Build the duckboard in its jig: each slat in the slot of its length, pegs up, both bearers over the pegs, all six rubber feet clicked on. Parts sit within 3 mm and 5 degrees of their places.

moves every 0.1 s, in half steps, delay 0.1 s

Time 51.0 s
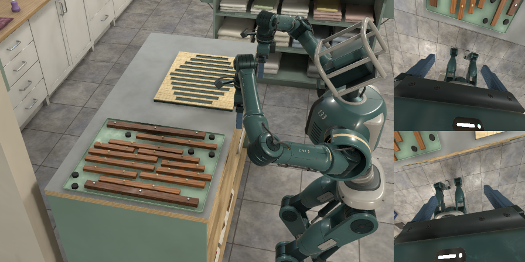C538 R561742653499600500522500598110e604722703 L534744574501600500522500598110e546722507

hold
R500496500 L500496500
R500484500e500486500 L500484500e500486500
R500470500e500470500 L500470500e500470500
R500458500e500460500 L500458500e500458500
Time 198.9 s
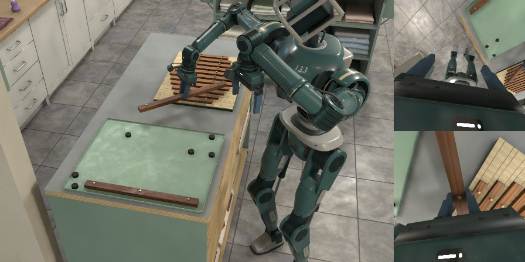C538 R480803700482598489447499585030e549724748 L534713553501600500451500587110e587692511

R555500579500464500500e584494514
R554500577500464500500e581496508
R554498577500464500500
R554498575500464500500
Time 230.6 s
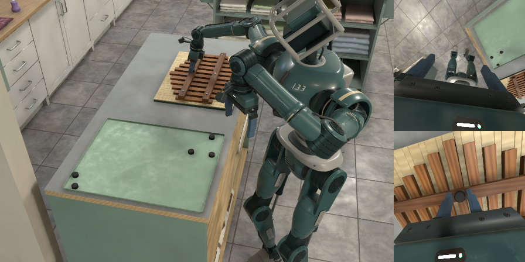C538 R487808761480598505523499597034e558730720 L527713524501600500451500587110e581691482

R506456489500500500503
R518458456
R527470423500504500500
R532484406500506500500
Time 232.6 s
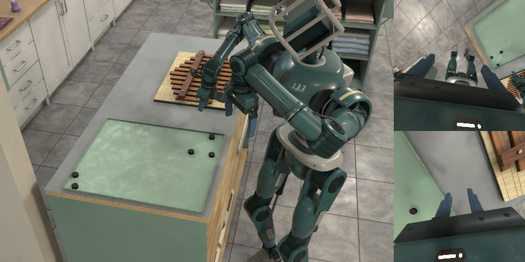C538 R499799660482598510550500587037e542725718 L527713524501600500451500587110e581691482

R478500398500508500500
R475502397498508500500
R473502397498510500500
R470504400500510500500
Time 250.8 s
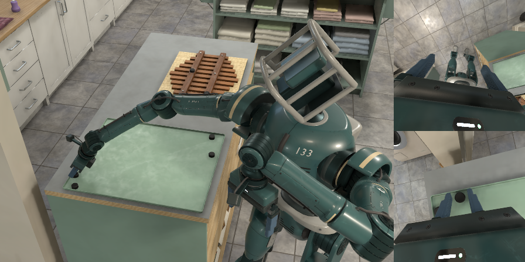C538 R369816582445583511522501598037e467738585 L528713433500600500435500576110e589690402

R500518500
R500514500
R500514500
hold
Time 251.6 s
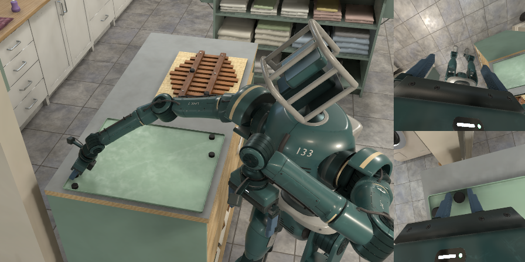C538 R369817582445583512522501598037e467739585 L528714433501600500435500576110e589691402

hold
R500498498500500500500
R500500500
R500500500500500500463
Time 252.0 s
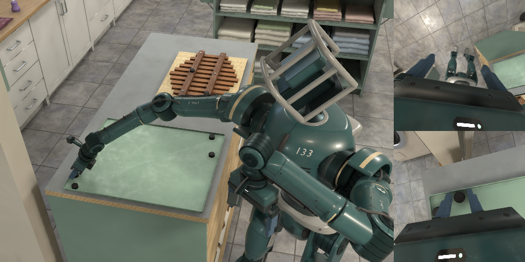C538 R369817582445583512522501598037e467739585 L528713433500600500435500576110e589690402

hold
hold
hold
hold
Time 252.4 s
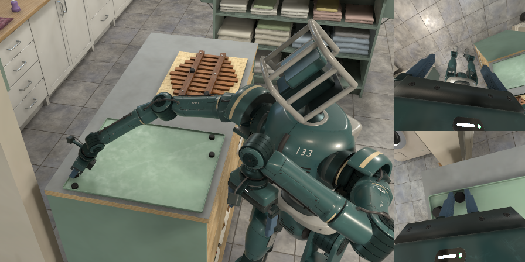C538 R369816582445583512522501598025e467739585 L528713433500600500435500576110e589690402

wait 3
R500476502
R504450506
R522434530500502500500
R542434552502506500500
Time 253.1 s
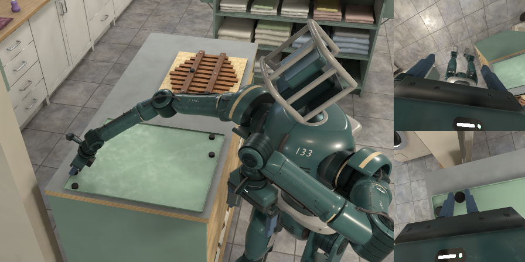C538 R370810583445583512522501597025e469733592 L528713433501600500435500576110e589690402

R556446574502512502500
R564464584502516504500
R568482588502518504500
R568490588504518504500
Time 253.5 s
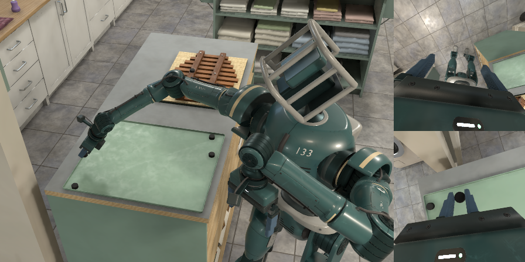C538 R383799599445581518531500595025e481724610 L528713433501600500435500576110e589690402

R568494590504518502500
R570498592504520502500e556476546
R570500592504520504500e558480542
R568500590502518504500e556480536
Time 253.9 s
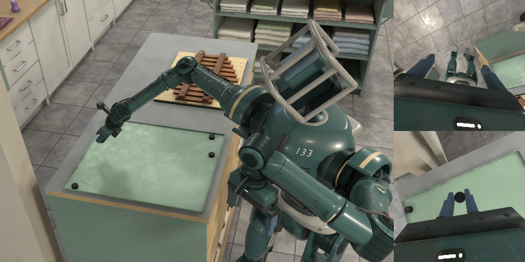C538 R398799619446579528545498589025e493719620 L528714433501600500435500576110e589691402

R570500590502518502500
R570500588504520502500
R570498590504520504500
R568498588504518504500
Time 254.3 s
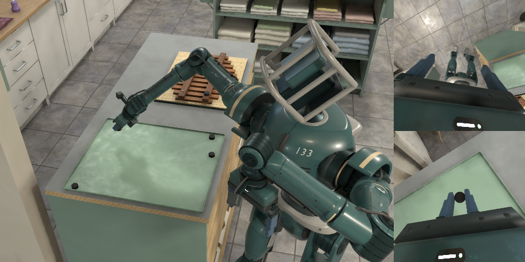C538 R412798639449577538557498582025e504714626 L528713433500600500435500576110e589691402

R570500590504518504500e548488518
R570500588504518504500e548492516
R570498588504520504500e548494514
R570498588504520502500
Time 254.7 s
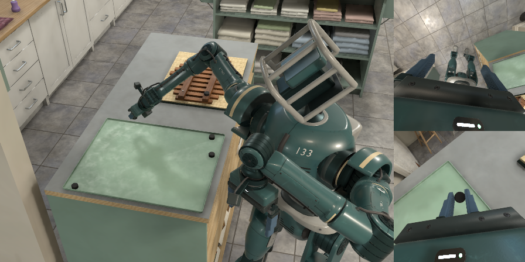C538 R428798658452574546568498574025e514711630 L528714433500600500435500576110e589691402

R570498590504520502500
R570498590504518504500
R570498588504518504500
R570498588504518504500
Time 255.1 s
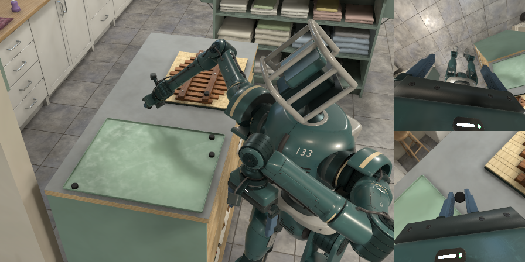C538 R443798678457572555578498563025e522711632 L528713433500600500435500576110e589691402

R570498588502518504500
R570498588502520504500
R570498588504520504500
R570500588504518504500
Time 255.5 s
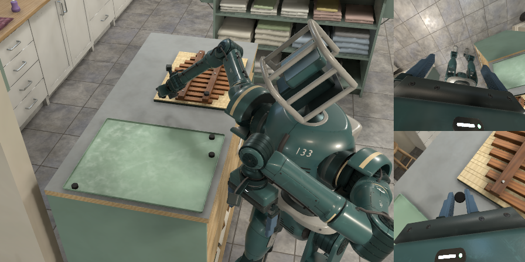C538 R458798698463569562586499551025e527712633 L528713433500600500435500576110e589691402

R568502584504514502500
R562506576502510502500
R544514554
R526520534500502500500
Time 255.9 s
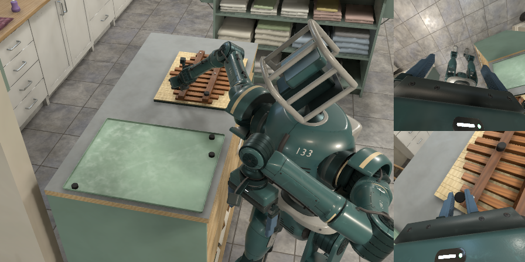C538 R472799715468567566590501543025e526715633 L528713433500600500435500576110e589691402

R508516514
R502504504
hold
hold
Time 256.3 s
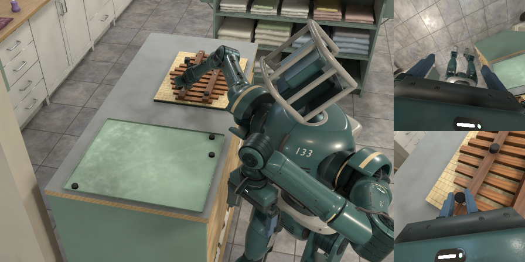C538 R474801718468568566590501543025e524717632 L528713433500600500435500576110e589691402

hold
hold
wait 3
Re520512504
Re538520504
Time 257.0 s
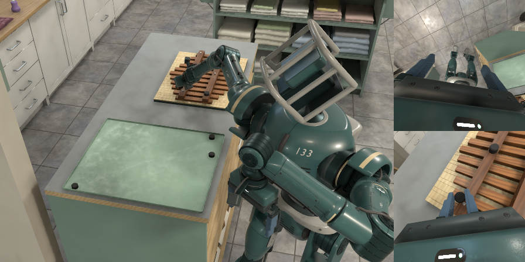C538 R474801718468568567590500543025e525718633 L528713433500600500435500576110e589691402

R498500500e540526504
Re538532502
R498498500e536536502
R498496500e538540498
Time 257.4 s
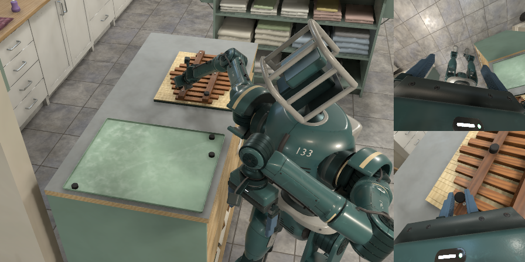C538 R474802718469568567591500542025e533724634 L528714433500600500435500576110e589691402

R502498498502500502500e538538496
R512506488504500500500e538526496
R516508478504500500500e540516496
R512508484e524510498
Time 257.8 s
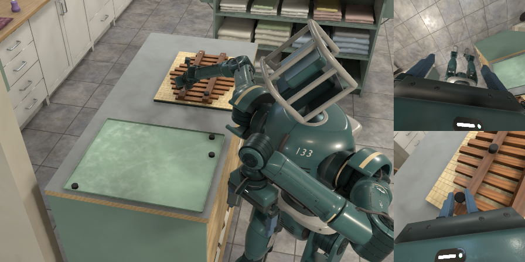C538 R476802716469567568591499542025e542730633 L528713433501600500435500576110e589691402

R504510494
R498514500
R498514502
R498508506
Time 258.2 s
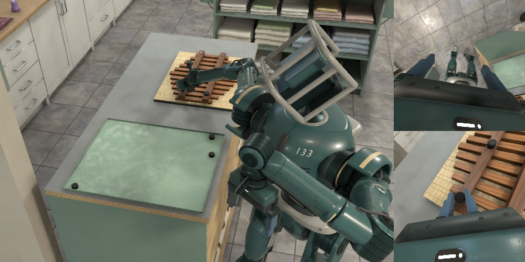C538 R477805715469566568591500542025e542733633 L528713433500600500435500576110e589691402

R496504512498502498500
R498504508486500492500e470490504
R500508506478500488500e466490502
R502510502474500488500e468504500
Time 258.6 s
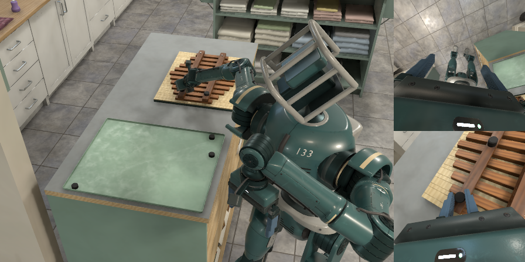C538 R476805716471572563591499542025e537731633 L528714432500600500435500576110e589691402

R502512498476498490500e470514500
R502512498484498494500e480510498
Re490508500
hold
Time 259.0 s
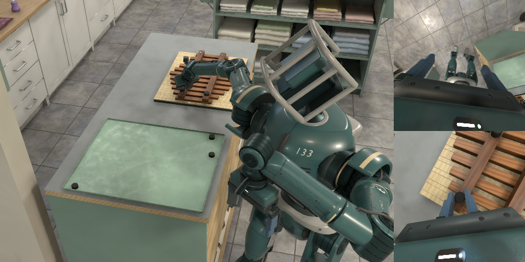C538 R476806716475581553590500543025e533732633 L528714432500600500435500576110e589690402

hold
R502498498
R502486500502500500500
R500480502514502506500
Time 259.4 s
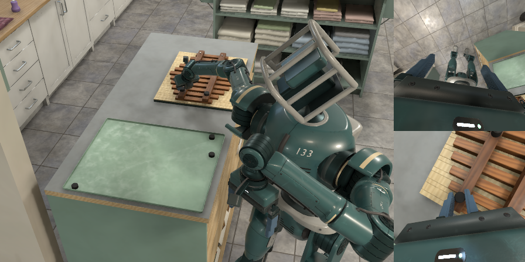C538 R476805716475581553590500543025e534731633 L528713433500600500435500576110e589691402

R500482500522502510500
R500486500524500512500
R500490502522500512500
R498494500514500508500
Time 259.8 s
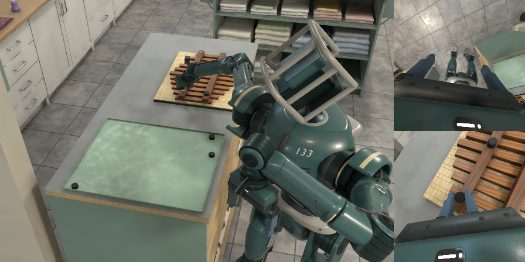C538 R476801716470570565591499542025e539727633 L528713433500600500435500576110e589690402

hold
hold
hold
hold
hold
